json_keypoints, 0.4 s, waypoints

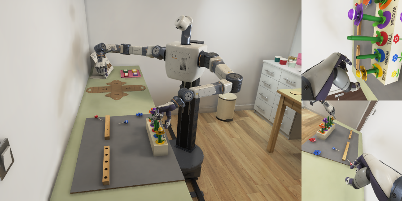R 470 -450 277, -10 16 -98, 84 54 0, 17, tips 15 24 125, 15 70 125, 6 43 74, -10 40 66, -21 39 60. L 725 206 185, 68 16 -71, -27 96 -3, 42, tips 15 -8 124, 15 -86 126, 6 -44 72, -10 -40 64, -21 -39 58. Base. Camera 1625 765 806, -75 -52 -41, -57 82 1
{"right": {"points": [482.4, -469.6, 394.2, 454.1, -459.8, 276.5, 485.7, -439.7, 276.5], "thumb": [15.3, 24.1, 124.6], "index": [15.0, 70.1, 125.1], "middle": [6.4, 43.0, 73.5], "ring": [-9.8, 39.7, 65.9], "little": [-21.3, 39.3, 59.5]}, "left": {"points": [643.3, 186.4, 270.6, 716.7, 236.2, 183.9, 733.2, 176.2, 185.8], "thumb": [15.2, -7.6, 124.1], "index": [14.8, -85.9, 125.5], "middle": [6.2, -43.8, 71.9], "ring": [-9.5, -40.4, 63.9], "little": [-21.1, -39.1, 57.9]}, "base": [0.0, 0.0, 0.000]}

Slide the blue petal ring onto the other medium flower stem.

{"right": {"points": [482.5, -470.1, 393.9, 454.1, -460.3, 276.2, 486.0, -440.0, 276.3], "thumb": [15.4, 24.2, 124.7], "index": [14.9, 70.5, 125.1], "middle": [6.3, 43.2, 73.8], "ring": [-9.8, 40.0, 65.5], "little": [-21.5, 39.7, 59.0]}, "left": {"points": [615.5, 27.4, 297.2, 658.2, 80.1, 193.4, 686.3, 23.8, 195.4], "thumb": [15.1, -7.4, 124.3], "index": [14.9, -85.8, 125.5], "middle": [6.1, -43.9, 73.2], "ring": [-9.5, -40.3, 65.7], "little": [-21.3, -38.9, 59.5]}, "base": [0.1, 0.1, 0.000]}
